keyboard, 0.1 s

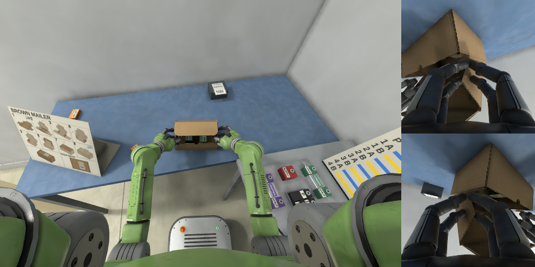R 95 657 443, -38 57 73, -79 21 -57, 1, tips 19 -10 145, 18 8 145, -18 8 147, -18 -12 147. L -130 658 433, 31 57 76, -84 -21 50, 0, tips 18 6 143, 18 -5 143, -18 -9 147, -18 11 148. Base. Head -2 56. Camera 771, 0 83 56, 100 0 0

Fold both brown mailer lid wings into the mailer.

R> x1 thumb 0 10 -5 index 0 -13 -8 middle 0 -13 -8 ring 0 12 -8 L> z3 thumb 0 2 1 index 0 -3 1 middle 0 -2 1 ring 0 3 1
